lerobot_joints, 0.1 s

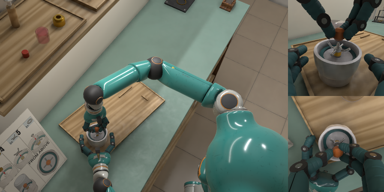R joints 109 55 -61 79 90 -100 -166, 597 -169 106, -1 3 -100, -82 -57 -1, 9, tips 0 -13 145, 12 13 146, -12 13 146. L joints 80 32 -53 81 -65 21 -149, 594 -155 56, 24 -96 -16, -97 -24 1, 108, tips 0 63 145, 12 -62 147, -12 -62 147. Torso joints 359. Base. Camera 460 494 1321, -3 -57 -82, -99 -7 9
{"right_j1.pos": 108.6, "right_j2.pos": 55.0, "right_j3.pos": -60.5, "right_j4.pos": 79.4, "right_j5.pos": 90.2, "right_j6.pos": -100.0, "right_j7.pos": -165.9, "right_grip.pos": 7, "right_thumb_x.pos": 0.0, "right_thumb_y.pos": -12.9, "right_thumb_z.pos": 144.6, "right_index_x.pos": 11.5, "right_index_y.pos": 13.3, "right_index_z.pos": 146.0, "right_middle_x.pos": -11.5, "right_middle_y.pos": 13.3, "right_middle_z.pos": 146.0, "left_j1.pos": 80.1, "left_j2.pos": 32.3, "left_j3.pos": -53.1, "left_j4.pos": 81.1, "left_j5.pos": -64.9, "left_j6.pos": 21.4, "left_j7.pos": -148.7, "left_grip.pos": 85, "left_thumb_x.pos": 0.0, "left_thumb_y.pos": 63.2, "left_thumb_z.pos": 145.3, "left_index_x.pos": 11.5, "left_index_y.pos": -61.6, "left_index_z.pos": 146.6, "left_middle_x.pos": -11.5, "left_middle_y.pos": -61.6, "left_middle_z.pos": 146.6, "t1.pos": 359.1, "forward.pos": 0.0, "left.pos": 0.0, "turn_left.pos": 0.0}

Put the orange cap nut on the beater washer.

{"right_j1.pos": 108.6, "right_j2.pos": 55.1, "right_j3.pos": -60.5, "right_j4.pos": 79.4, "right_j5.pos": 90.2, "right_j6.pos": -100.0, "right_j7.pos": -165.8, "right_grip.pos": 0, "right_thumb_x.pos": 0.0, "right_thumb_y.pos": 1.0, "right_thumb_z.pos": 138.3, "right_index_x.pos": 11.5, "right_index_y.pos": 2.3, "right_index_z.pos": 141.9, "right_middle_x.pos": -11.5, "right_middle_y.pos": 2.2, "right_middle_z.pos": 141.8, "left_j1.pos": 80.2, "left_j2.pos": 30.8, "left_j3.pos": -53.1, "left_j4.pos": 79.6, "left_j5.pos": -65.1, "left_j6.pos": 21.4, "left_j7.pos": -149.4, "left_grip.pos": 67, "left_thumb_x.pos": 0.0, "left_thumb_y.pos": 50.3, "left_thumb_z.pos": 145.3, "left_index_x.pos": 11.5, "left_index_y.pos": -49.4, "left_index_z.pos": 146.6, "left_middle_x.pos": -11.5, "left_middle_y.pos": -49.4, "left_middle_z.pos": 146.6, "t1.pos": 359.0, "forward.pos": 0.0, "left.pos": 0.1, "turn_left.pos": 0.0}
